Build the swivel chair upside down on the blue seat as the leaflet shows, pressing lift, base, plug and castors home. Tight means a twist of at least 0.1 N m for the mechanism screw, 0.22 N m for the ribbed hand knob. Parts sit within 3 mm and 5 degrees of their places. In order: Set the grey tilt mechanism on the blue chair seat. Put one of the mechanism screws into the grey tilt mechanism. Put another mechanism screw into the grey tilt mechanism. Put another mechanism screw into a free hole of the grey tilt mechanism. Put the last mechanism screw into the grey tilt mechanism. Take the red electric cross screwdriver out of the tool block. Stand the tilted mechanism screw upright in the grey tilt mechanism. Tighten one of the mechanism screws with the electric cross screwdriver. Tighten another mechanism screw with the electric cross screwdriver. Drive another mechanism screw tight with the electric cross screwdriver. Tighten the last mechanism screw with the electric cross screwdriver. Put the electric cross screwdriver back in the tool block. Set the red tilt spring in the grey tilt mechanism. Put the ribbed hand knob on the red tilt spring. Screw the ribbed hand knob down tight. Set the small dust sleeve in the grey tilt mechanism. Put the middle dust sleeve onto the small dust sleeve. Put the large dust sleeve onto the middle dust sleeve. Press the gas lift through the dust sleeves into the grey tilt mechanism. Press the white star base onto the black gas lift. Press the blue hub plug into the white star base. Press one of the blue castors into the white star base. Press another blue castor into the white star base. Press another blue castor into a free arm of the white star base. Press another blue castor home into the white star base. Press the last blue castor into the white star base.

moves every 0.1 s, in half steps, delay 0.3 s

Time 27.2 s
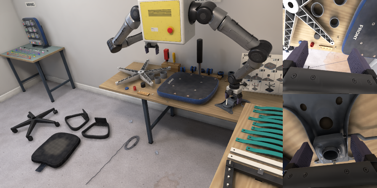C531 R639739588500600500554500416090e651626542 L500672709500600500583500445094e424632677

R500500500500500500460
hold
R500500500500500500460
R500500500500500500460
R500500500500500500490
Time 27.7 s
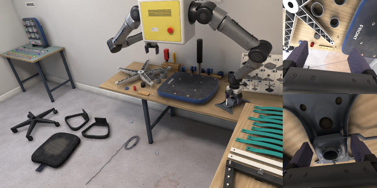C531 R639739588500600500554500416084e651626542 L500672709500600500583500445094e424632677

R500500500500500500490
R500500500500500500490
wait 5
R500494500
R500488500
R500470500
R504452501
